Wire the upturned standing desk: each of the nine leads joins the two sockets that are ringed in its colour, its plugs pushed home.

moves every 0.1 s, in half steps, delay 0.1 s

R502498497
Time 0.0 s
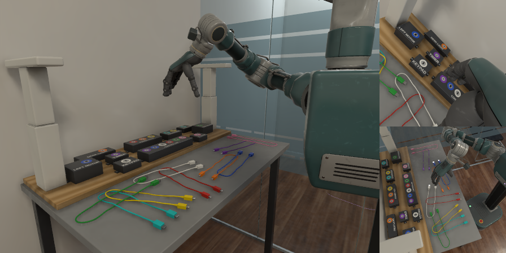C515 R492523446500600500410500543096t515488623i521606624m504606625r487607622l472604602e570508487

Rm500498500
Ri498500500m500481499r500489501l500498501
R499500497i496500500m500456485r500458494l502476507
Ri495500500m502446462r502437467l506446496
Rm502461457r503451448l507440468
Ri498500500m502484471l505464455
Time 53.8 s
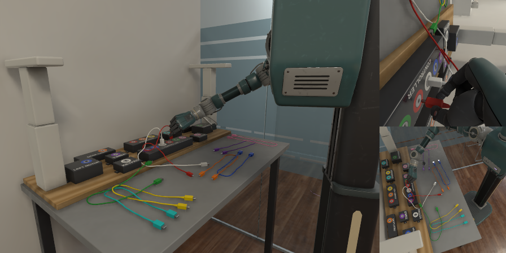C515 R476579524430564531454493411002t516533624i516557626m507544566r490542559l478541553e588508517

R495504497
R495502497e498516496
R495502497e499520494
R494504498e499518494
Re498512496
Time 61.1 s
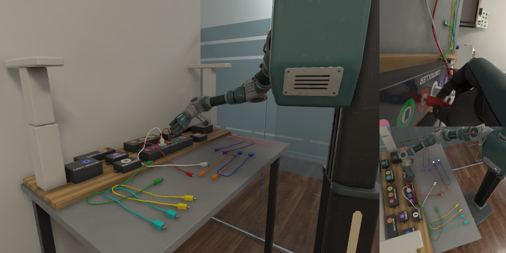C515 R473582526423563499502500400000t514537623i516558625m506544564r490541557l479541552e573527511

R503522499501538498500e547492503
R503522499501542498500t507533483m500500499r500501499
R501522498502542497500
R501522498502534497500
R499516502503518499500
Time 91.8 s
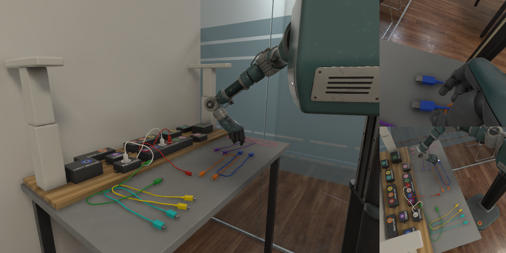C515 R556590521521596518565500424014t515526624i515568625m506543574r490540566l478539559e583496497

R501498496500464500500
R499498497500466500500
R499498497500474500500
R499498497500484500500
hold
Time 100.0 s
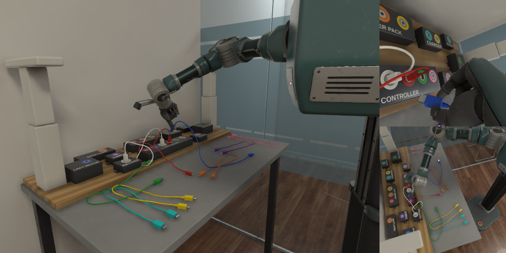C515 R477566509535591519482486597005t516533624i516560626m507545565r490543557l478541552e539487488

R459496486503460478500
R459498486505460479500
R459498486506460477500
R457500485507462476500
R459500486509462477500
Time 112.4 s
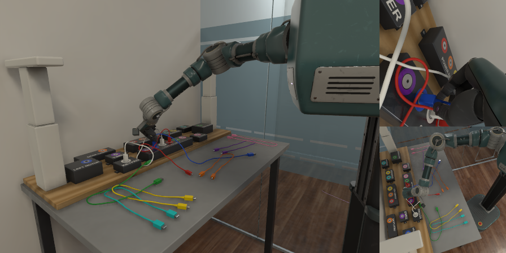C515 R457581505536581546421499562000t515540624i516557626m507545563r490542556l478542551e527493480

R505508496t501508497i502488496r500501500l500500501
R504504498t501500499i501496498m500499505r500500503
R502500497t501491501i500505500m500497507r500498508l500499504
R502496497t500489501i499509500m500499506r500499506l501498505
R498482492t500489501i499510500r500500502
R494464488t500495500i499508500m500500502r500500502l500500502
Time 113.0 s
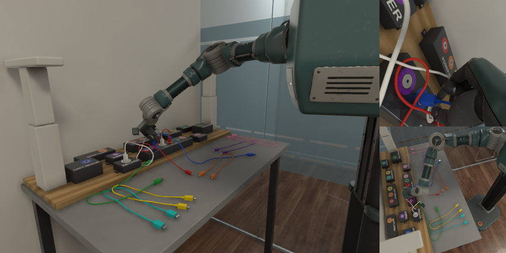C515 R458581505536581546421501562007t515531624i516563625m507543570r490541563l479540556e527493480

R489436480i499502500m500500502l500500502
R485416473499502502500i500499500m500500502r500500502
R485418463492504502500m500500502r500500502
R488436455485506504500r500499501l500500501
R492456445475510507500m499501502
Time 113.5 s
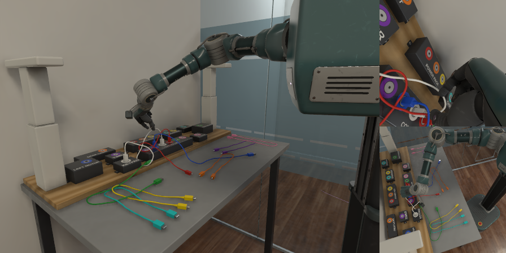C515 R454565500536583543422501563012t515528624i515566625m507543572r490541565l478540558e528485481

R494470435469512510500l500499501
R495478431464514509500
R496482429464514509500
R496484429463514511500
R496484429463514511500
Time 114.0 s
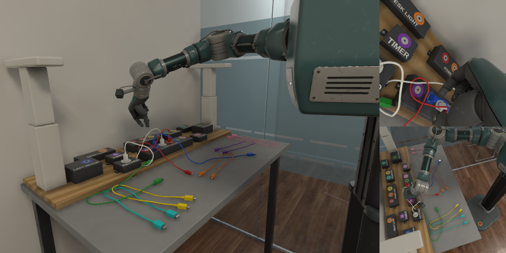C515 R452557481531594513429515569012t515528624i515566625m506544574r490540566l478539559e530481482

R494486432463514511500
R492486431464514509500
R490488434464518509500
R490488437465520508500
R492490438465520508500
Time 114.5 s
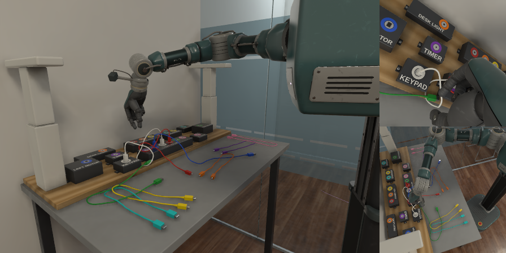C515 R449554462522595478437531571012t515528624i515566625m506544574r490540566l478539559e531483483

R490490437467518509500e502508501
R490490437466518510500e503506502
R490490437465518508500e503514502
R489492442465518508500e505520503
R489494446465520508500e505520503
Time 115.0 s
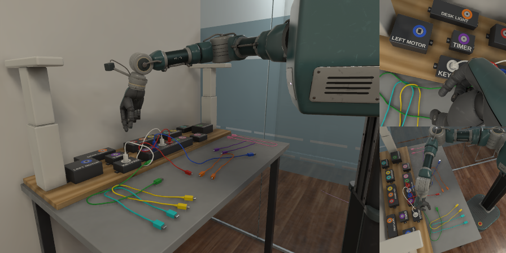C515 R445551445509585447446549569012t515528624i515566625m506544574r490540566l478539559e532485484

R486494454465522508500
R485494458467522506500
R485496463468522504500
R485496463468522504500
R486496461465522505500
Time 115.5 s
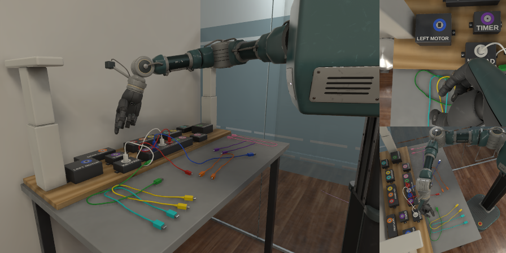C515 R440549434492565424456566561012t515528624i515566625m506544574r490540566l478539559e533490484

R486496461467522506500
R487498466468522504500
R486498471468522504500
R485498480468522504500
R485498490466522503500
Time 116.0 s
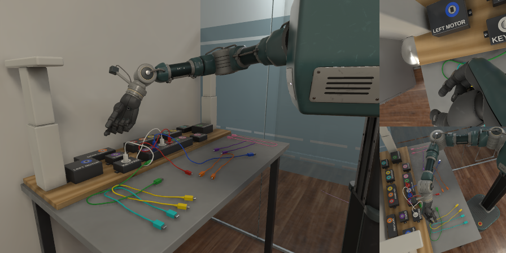C515 R435547425473539412464580547012t515528624i515566625m506544574r490540566l478539559e534497485

R486498495467524502500
R486500495467524502500
R484500491469524503500
R484500491468524500500
R485500494468524500500
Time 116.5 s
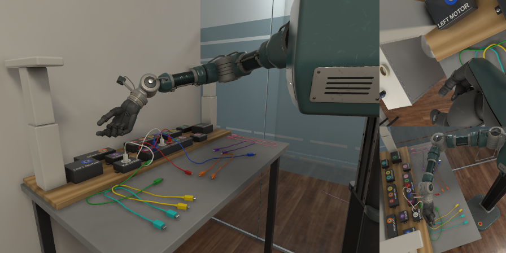C515 R430546424453513412471591529012t515528624i515566625m506544574r490540566l478539559e537504485

R488502499467524502500
R490502510469524503500
R492500519470524501500
R491500523468524500500
R491502523467524499500
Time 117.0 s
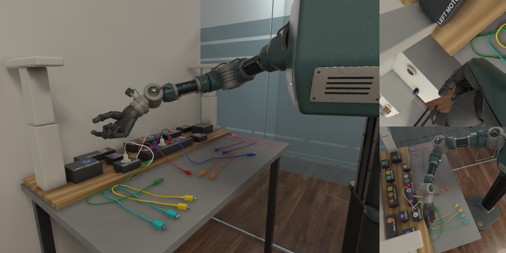C515 R426546427436488424474596507012t515528624i515566625m506544574r490540566l478539559e540511485

R491502523468524500500
R491502520471522499500
R495500511481514499500
R499500502493506500500
hold
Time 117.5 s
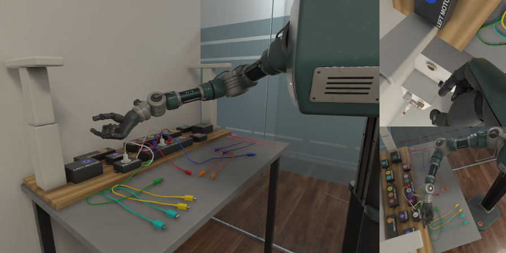C515 R423546433424473441475596489012t515528624i515566625m506544574r490540566l478539559e544517484

hold
R502498497
hold
R500498507491506499500
R497500522477518498500
R497502539465528498500
R501504552460532499500
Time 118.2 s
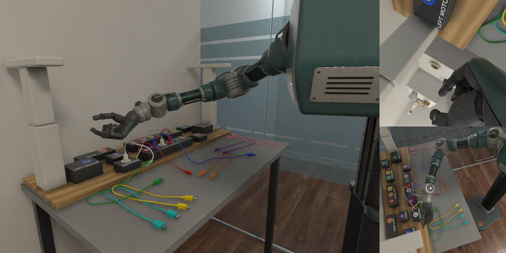C515 R422546435420469448475595483012t515528624i515566625m506544574r490540566l478539559e545519484

R503504558458532498500
R505506559458532498500
R505502559460532499500
R506504558460532499500
R511502561460532499500
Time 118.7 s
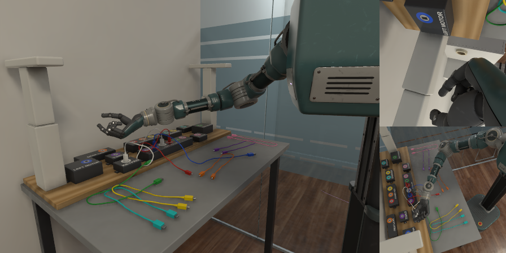C515 R422546452410459486468585457012t515528624i515566625m506544574r490540566l478539559e553529482

R518504566458532498500
R524504570458532498500
R526504572460530499500
R524502570460530499500
R524502570460532499500
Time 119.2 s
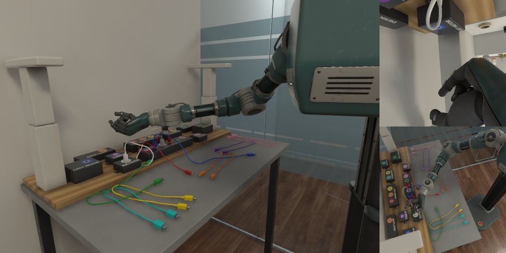C515 R426548472411463526455566439012t515528624i515566625m506544574r490540566l478539559e561535480

R530504569460532499500
R538504568460530499500
R545504568458530500500
R548504568458532500500
R548506568460532499500
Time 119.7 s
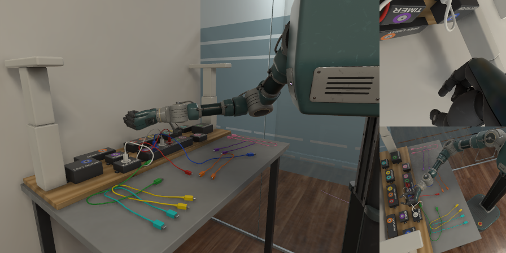C515 R435550492422481560438542433012t515528624i515566625m506544574r490540566l478539559e569536481

R547504569460532499500
R549504566458530500500
R557506559460530501500
R563506553460532501500e535492505
R564506552460532501500
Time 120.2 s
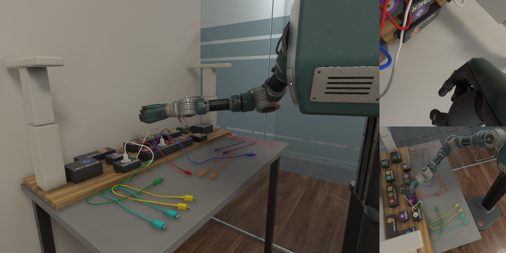C515 R449553511442509581421518442012t515528624i515566625m506544574r490540566l478539559e577533483

R564506552459532503500
R564508555459532503500
R565508550459530503500
R568508542459530503500
R572510533459532503500
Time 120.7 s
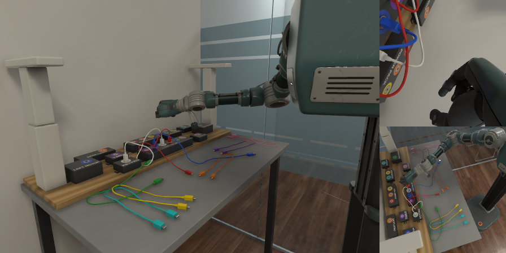C515 R466557525465540585407498463012t515528624i515566625m506544574r490540566l478539559e587528485

R573512531461532504500
R574512530461530504500
R576512531459530506500
R559508524469524506500
R529504511484514501500
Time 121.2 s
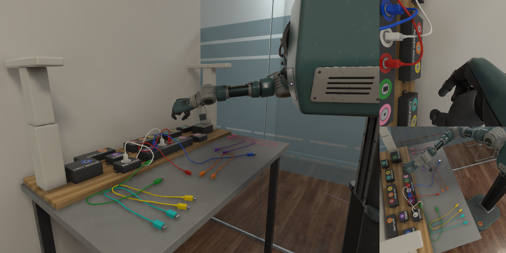C515 R486561533484569571401485492012t515528624i515566625m506544574r490540566l478539559e598517488

hold
hold
hold
R517502500493506503500
R531506504485512504500
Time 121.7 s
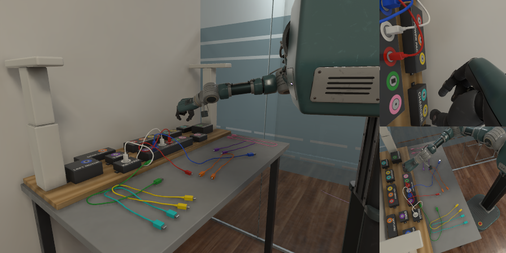C515 R489562535488574566401485499012t515528624i515566625m506544574r490540566l478539559e599515488

R539506507481514504500
R537506506481514504500
R535506505481516504500
R537508503481516504500
R538508505481516504500
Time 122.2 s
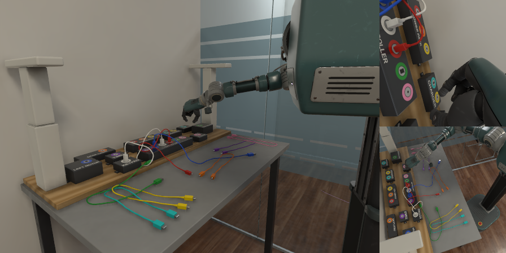C515 R498565536493584554403482514012t515528624i515566625m506544574r490540566l478539559e604511488

R539508503481514504500
R538508502479514505500
R538510502479516505500
R538510502479516505500
R538510502479514505500
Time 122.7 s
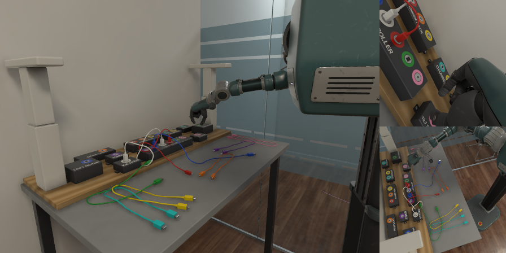C515 R508568537495592539406483530012t515528624i515566625m506544574r490540566l478539559e610511485

R536508501482514505500
R536510501482516505500
R536512498479516505500
R536512498479514505500
R532510496479514505500
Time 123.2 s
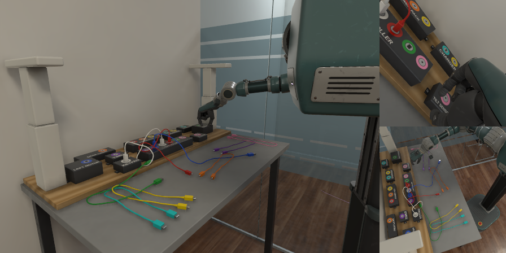C515 R517571537495597522412485545012t515528624i515566625m506544574r490540566l478539559e615514482

R532512496481514506500
R532514496481514506500
R532514496480514508500
R531512494480514508500
R532514493481514506500
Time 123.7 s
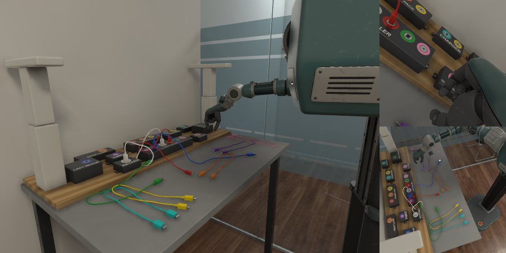C515 R525575536490599505419489558012t515528624i515566625m506544574r490540566l478539559e620518478

R531514494481512506500e512506489
R531518494480512508500e512504489
R533530494478514507500e509514487
R535546492478516507500e504524483
R525556493484510506500e497526486
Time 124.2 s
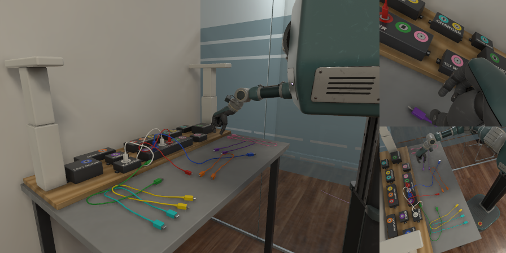C515 R533580535484598488428496569012t515528624i515566625m506544574r490540566l478539559e623520474

R512552496e490524493
R504532498499502502500e491514499
hold
hold
hold
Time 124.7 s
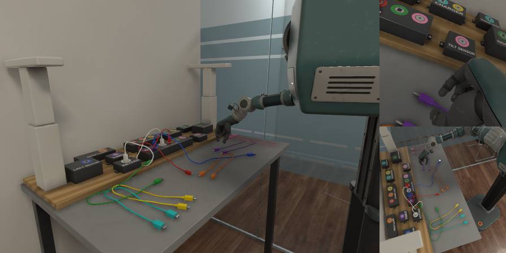C515 R536590534479596481431499573012t515528624i515566625m506544574r490540566l478539559e623525472

R494512501490502510500
R491526503480504522500
R488534504473504528500
R486534503473504528500
R489532502473504528500
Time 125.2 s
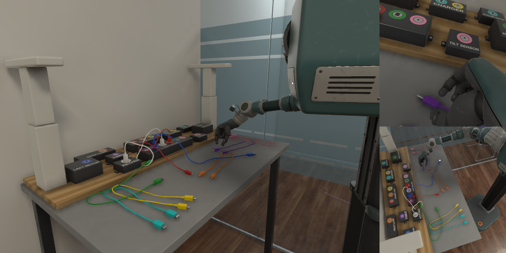C515 R534594535467590471433500574012t515528624i515566625m506544574r490540566l478539559e619531470

R493532500476504527500
R497530498485504519500
R498526496
R501514496
Rt499504499i500499500l501500500
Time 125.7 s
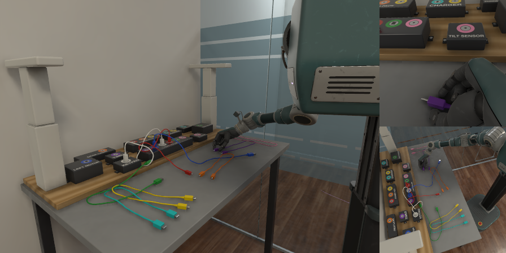C515 R531601536450576458435499576012t516528624i516565625m506544574r490540566l478539559e608542468

Rt499508498i500494498m500500497r500501498l501500498
Rt499513497i501489497r500500497
Rm500500497r500500497l501500497
R503504495m500500497r500500497
R503500495t498505499i500495499m500500497r500500497l501500498
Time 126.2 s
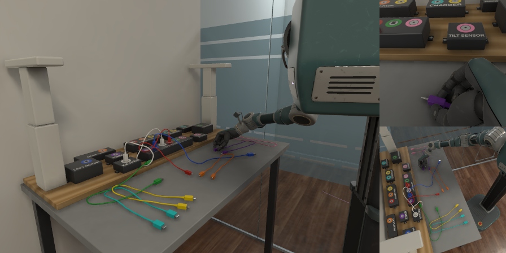C515 R531601536450576459435499576001t518535623i516560623m506544571r490540563l479539557e608542468

R502498497t498502500i500497500m500500497r500500497l500500498
Rt499499500i500499500m500500497r500500497l500500498
R502500497t499498500i500501500m500500497r500501498l500501498
Rt499498500m500500499l500501499
Rt499501500i499499500m500500501r500501501l500501501
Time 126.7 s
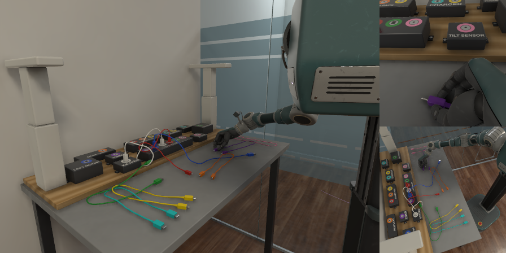C515 R531601536451576458435500576003t517534623i516560624m506544566r490540559l479540553e608542468

Rt500506499i501494499
R502498497t500510497i501490497m500500499r499501499l500501500
R501486498m500501498l500501498
R501466498t500507498i501492498m500501497r500501497
R497444498501498498500t500503500i500497500l500500498
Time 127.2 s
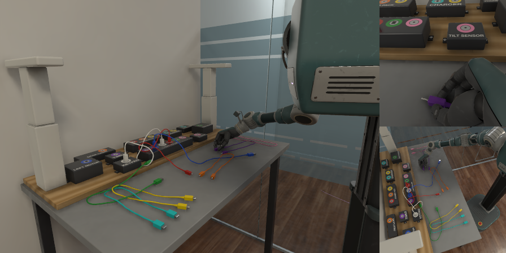C515 R532600536451577458435500576001t516536623i516559624m506544566r490541559l478541553e609542468

R491434492503496495500t500501500i500498500r500501499l500500499
R480438484508494491500m500500501l501500500
R467450474515488486500t501505499i501495499r500500501
R455458466520484482500t501504499i501496499e514450529
R447458461522482479500t501506499i501494499e507442536
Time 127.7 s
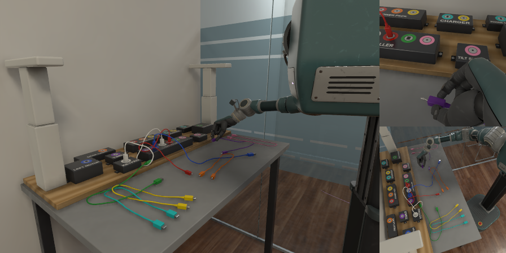C515 R527586532460583462430500572002t516535624i516560625m506545565r490542557l479542552e616533471

R445460457523480477500t500504499i500496498
R444462458525480478500t500505499i500494498
R444464461526480479500t500504499i500495499
R446466462527482482500l500499501
R443468463527482482500
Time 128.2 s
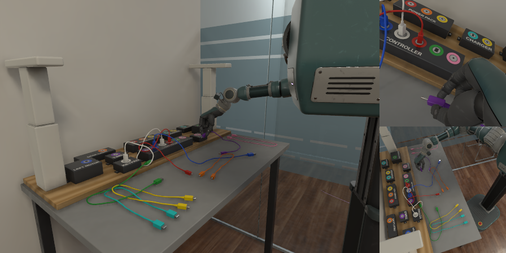C515 R514577522484596477419500559002t516535624i516560625m506545565r490542558l479541552e615518480

R442470464527480482500t500505499i501494498
R448474469525482486500
R455480474522486489500
R461484475521486490500e457476519
R459484474521486490500e464520507
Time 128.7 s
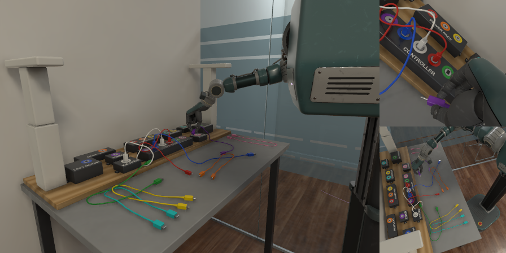C515 R501572515499600498411500546002t516535624i516559625m506545565r490542558l478541553e604504490

R455486471521486490500e463558497
R447486468525484488500
R440486468530482489500
R436486465531480490500
R435488467531480490500
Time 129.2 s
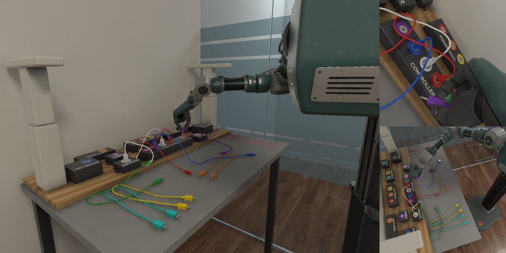C515 R488568510508597521406500533002t516535624i516559625m506545565r490542558l478541553e592516490

R435490467533480491500
R434492466532480493500
R434496466533480494500t501506498m500499501
R432498468532480496500
R431500466532480496500
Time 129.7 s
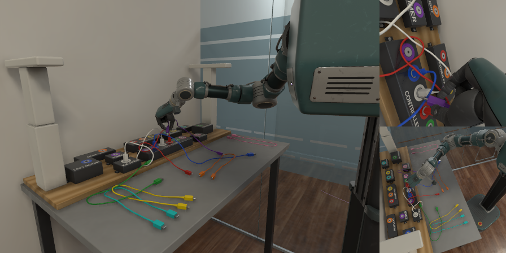C515 R470566503508586550401500515001t517535624i516559625m506544565r490542558l478541553e574529485

R430500464534482497500
R430504464533482498500
R435508464530482499500
R449522472524484500500
R465540480518490503500
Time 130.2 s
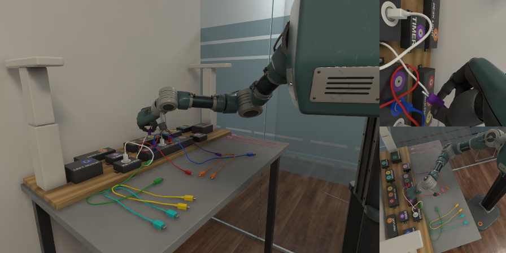C515 R452567496500569573400501500001t517535624i516559625m506544566r490542558l478541553e558536478

R484548489509494501500i501494498
R495544494
R501528498
R502512497
hold
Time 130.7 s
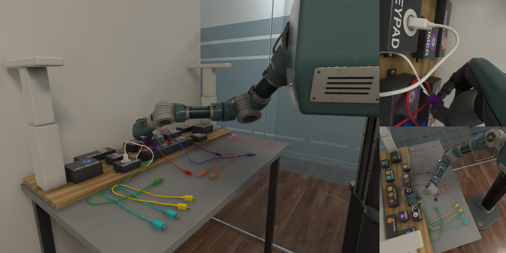C515 R448576494497565576400500496001t517535624i516559625m506544566r490542558l478541553e555541474

hold
Rt500506498
Rt500507498i501493498m500501499
Rr500500499l500501499
Rm500501498
Rr500501499
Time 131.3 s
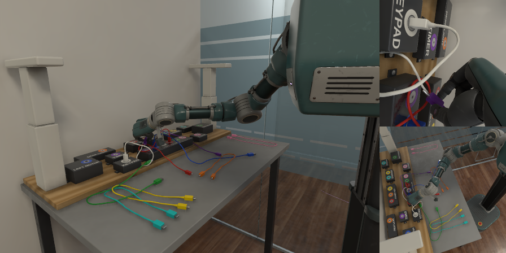C515 R448577494497565576400500496001t517535624i516559625m506545565r490542558l478541552e555541474

hold
R501496496
R499482497
R501464498t499506498i501494498m500500501
R503442499500502500500
R510432500497504501500t499505499r500499501
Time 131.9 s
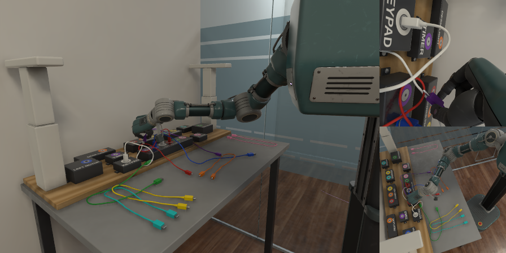C515 R448572494497565576400500496002t517535624i516559625m506545564r490543557l478542552e555540474

R524446507494512501500m500499501l501500501
R543468515490520500500
R558486521484528501500i501495499l500499501
R568492525482532502500e532490517
R572498526479534502500e537490516
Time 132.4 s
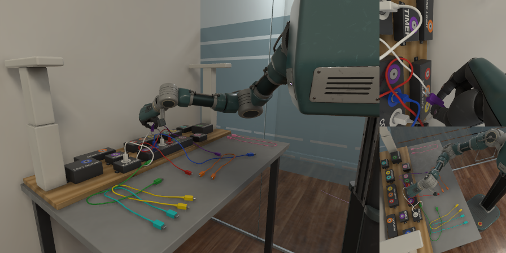C515 R458563498508572569401500512002t517535624i516559625m506544565r490542558l478541553e558537478

R574496527479536505500t501507498i501493498e540490516
R575496528481536506500t500505498i500494498
R575496528481536506500
R575496528481534506500t501505499
R575496528482534509500m500500501
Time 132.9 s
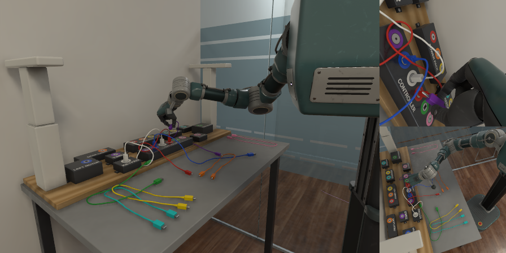C515 R478563505523584550409500542002t516535624i516559625m506544565r490542558l478541553e569534482

R575496528483536510500
R575496528485536511500
R575496528484536513500
R577496529485534514500
R578496528487534515500
